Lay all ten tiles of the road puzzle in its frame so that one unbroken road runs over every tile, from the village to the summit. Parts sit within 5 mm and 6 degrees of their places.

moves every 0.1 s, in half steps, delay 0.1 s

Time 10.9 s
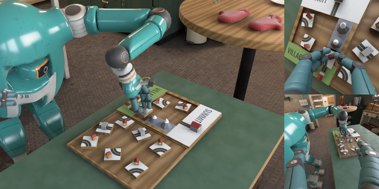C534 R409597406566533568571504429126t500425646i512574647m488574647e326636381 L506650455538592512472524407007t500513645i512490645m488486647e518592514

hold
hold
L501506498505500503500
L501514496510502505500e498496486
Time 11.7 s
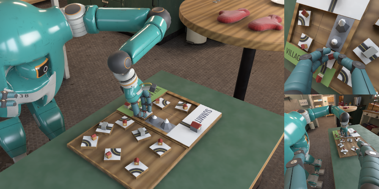C534 R409598406566533568571504429126t500425646i512574647m488574647e326636382 L506654454535592517470528409007t500513645i512490645m488486647e517591511

L505500496496500495500
L498504501494500493500
L492504502491500492500
L492502500491500490500
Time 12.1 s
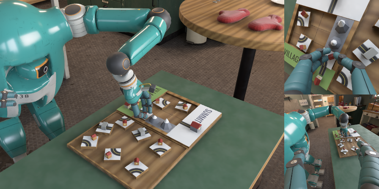C534 R409597406566533568571504429126t500425646i512574647m488574647e326636381 L506655454539591513471526408007t500513645i512490645m488486647e517591512

L494504500494500493500
L498506501499500496500
L500506500
hold
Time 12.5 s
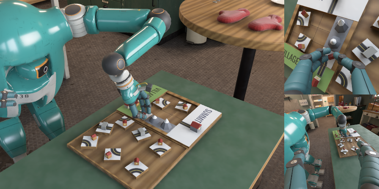C534 R409597406566533568571504429126t500425646i512574647m488574647e326637381 L505655454543590511472525407007t500512645i512490645m488486647e517592511

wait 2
Lt500499500m500503499
L500504500t500499500m500500501
Lt500502500i500498500m500498500
L500500500t500503500i500497500m500497500
L501494502t500505500i500496500m500497499
L501484502
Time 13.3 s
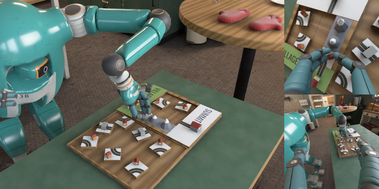C534 R409597406566533568571504429126t500425646i512574647m488574647e326637381 L505656454543590511472525407009t500513645i512489645m488484647e517592511

L502474501499504498500i500497501m500499500
L503470503499510498500t500502501i500497501
L505472511500522500500i500497501m500501500
L508478521498536501500
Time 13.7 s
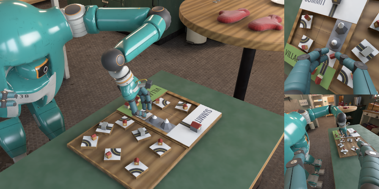C534 R409597406566533568571504429126t500425646i512574647m488574647e326637381 L505650454544590508467525409017t500517645i512485646m488482647e518589515

L510488528498548501500t500501500
L513496530498554501500
L515500529498556501500
L513500532498558501500
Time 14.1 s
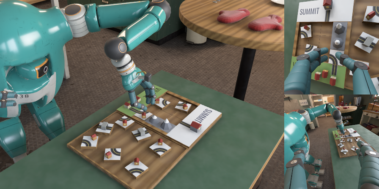C534 R409597406566533568571504429126t500425646i512574647m488574647e326637381 L508648460544590491437524426018t500518646i512483646m488483647e517585532

L513500532496558501500
L515500531496558501500
L515500529496558501500
L515498529496558501500
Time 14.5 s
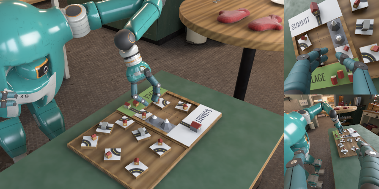C534 R409597406566533568571504429126t500425646i512574647m488574647e326637381 L511648465537589475414523454018t500519646i512483646m488483647e513581549

L517498529498558501500
L517500529498558501500
L517502529499558502500
L518504526497556503500
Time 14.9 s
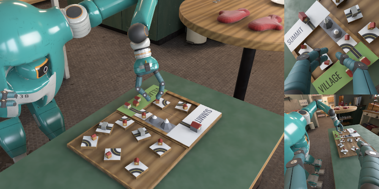C534 R409597406566533568571504429126t500425646i512574647m488574647e326637381 L514648471523589460403522494018t500519646i512483646m488483647e504574566

L517506522496552501500e479494527
L514508519498544501500e488502518
L508506512498530501500
L504506507500516500500
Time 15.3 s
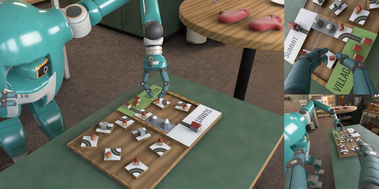C534 R409597406566533568571504429126t500425646i512574647m488574647e326637381 L517649477504588453407521532018t500519646i512483646m488483647e498572572

hold
hold
L498502501
hold
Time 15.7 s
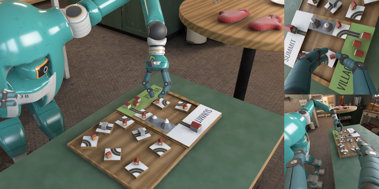C534 R409597406566533568571504429126t500425646i512574647m488574647e326637381 L517650478502588453409521536018t500519646i512483646m488483647e498572572

L500500500
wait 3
L500506500500502500500
L502512501
L502518501500502500500
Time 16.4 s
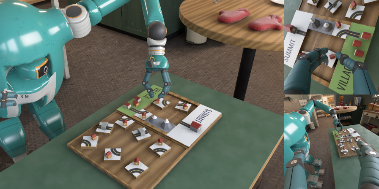C534 R409597406566533568571504429126t500425646i512574647m488574647e326637381 L517651478502588453409521537018t500519646i512483646m488483647e499572572

L501522502t500496500i500504500m500504500
L501518502t500495500i500505500m500505500
L502510499t500495500i500505500m500505500
L500504500t500499500i500501500m500501500
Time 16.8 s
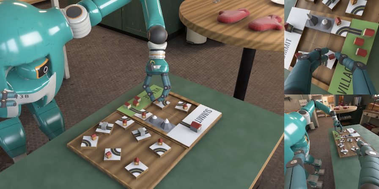C534 R409597406566533568571504429126t500425646i512574647m488574647e326637381 L518655478501588453409521537011t500515646i512487647m488486647e500573571

L500502500t500496498i500503499m500503499
Li500502499
Lt500496499i500503499m500504499
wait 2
L500490500m500505498
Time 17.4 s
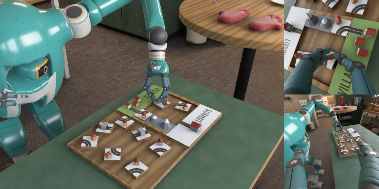C534 R409597406566533568571504429126t500425646i512574647m488574647e326637381 L518655478501589453410521537007t500513645i512490646m488486647e500573571

L500478500
L504466491
L509460479500498500500
L521470448500494500500
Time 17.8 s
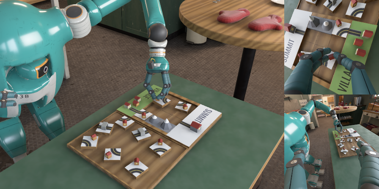C534 R409597406566533568571504429126t500425646i512574647m488574647e326637381 L518651477501588453409521537007t500513645i512491646m488487647e499572572

L533484420500490500500
L538504406502490499500
L537518410501490498500
L526520437499492498500
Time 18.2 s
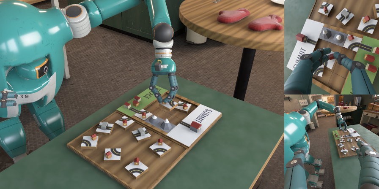C534 R409597406566533568571504429126t500425646i512574647m488574647e326637381 L525648460504589454407521531007t500513645i512491645m488487647e510579556

L513514465
L505506488500498500500
L501502498500498500500
hold
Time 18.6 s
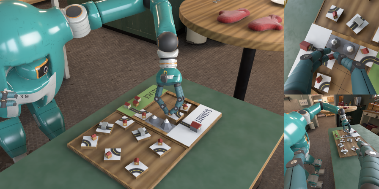C534 R409597406566533568571504429126t500425646i512574647m488574647e326637381 L528650453506589454406521528007t500513645i512491645m488487647e513581551

hold
hold
L500504500504502499500
L499506498508502498500
L499508498506502498500
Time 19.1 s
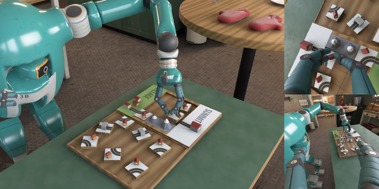C534 R409597406566533568571504429126t500425646i512574647m488574647e326637381 L528651453506589455406521528007t500513645i512491645m488487647e513581551

L500508500
L500512500
L499512498e502498491
L501510496
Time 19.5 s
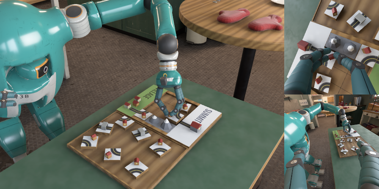C534 R409597406566533568571504429126t500425646i512574647m488574647e326637381 L528653453506590457407521530007t500513645i512491645m488487647e513582549

L502508493
L501510496
L500508500
L500506500
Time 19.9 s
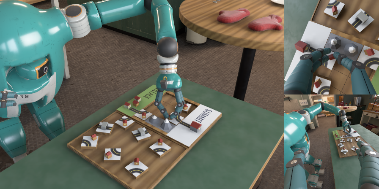C534 R409597406566533568571504429126t500425646i512574647m488574647e326637381 L528655452507590457407521530007t500513645i512491646m488487646e514582548

hold
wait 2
Lt500498499m500502499
L499504498t500501500m500501500
Lt500502500i500498500m500499500
